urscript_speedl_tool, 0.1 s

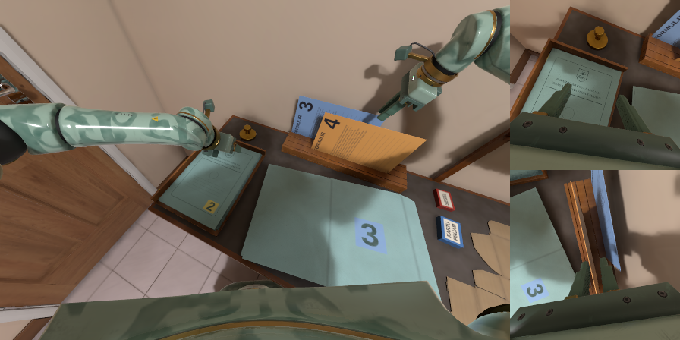R 383 313 432, -19 96 21, 43 -12 89, 19. L -97 417 395, 20 82 54, 95 -1 -33, 80. Base. Head -3 54. Camera 572, 0 81 58, 100 0 0

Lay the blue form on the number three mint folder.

speedl(in_tool([-0.001, 0.002, 0.008, -0.02, 0.03, 0.07]), a=5) # right
rq_move(211) # right
speedl(in_tool([0.000, 0.000, 0.000, 0.00, 0.00, 0.00]), a=5) # left
rq_move(71) # left
set_base([0.000, 0.000, 0.00])
set_head([0.00, 0.00])
